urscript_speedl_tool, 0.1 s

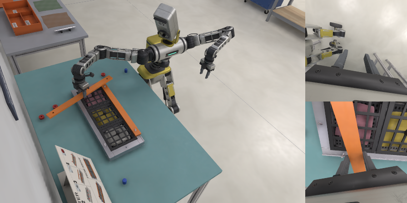R -362 1157 1110, 0 100 0, 78 0 -63, 40. L 499 1125 1367, 0 100 0, 55 0 -83, 50. Base. Camera 1267, 7 73 68, 100 -9 0

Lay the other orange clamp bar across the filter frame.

speedl(in_tool([-0.024, 0.053, 0.002, 0.00, 0.01, 0.61]), a=5) # right
rq_move(208) # right
speedl(in_tool([0.000, 0.000, 0.000, 0.00, 0.00, 0.00]), a=5) # left
rq_move(139) # left
set_base([0.000, 0.000, 0.00])
